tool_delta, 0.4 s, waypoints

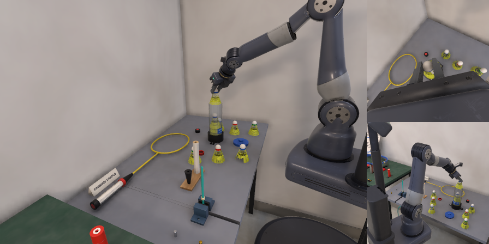R 153 239 1039, -28 75 61, 91 1 41, 25. Base. Camera 526, -2 36 93, 100 6 0

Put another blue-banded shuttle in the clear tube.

R467501537500500500494 B500500500
